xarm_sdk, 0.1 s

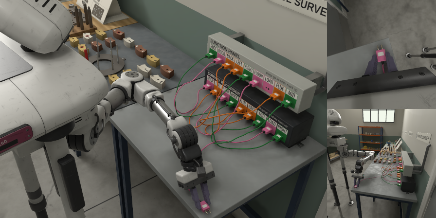R 467 -309 17, -10 -49 -87, -97 22 -1, 24. Base. Camera -122 -757 941, 54 58 -60, 73 -68 0
arm.set_servo_cartesian([466.5, -308.8, 16.9, -179.4, -30.0, -103.3])
arm.set_gripper_position(184)
base.move(0.0, 0.0, 0.0)

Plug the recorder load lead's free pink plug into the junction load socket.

arm.set_servo_cartesian([466.5, -308.8, 20.4, -179.4, -30.0, -103.3])
arm.set_gripper_position(0)
base.move(0.2, 0.0, 0.0)
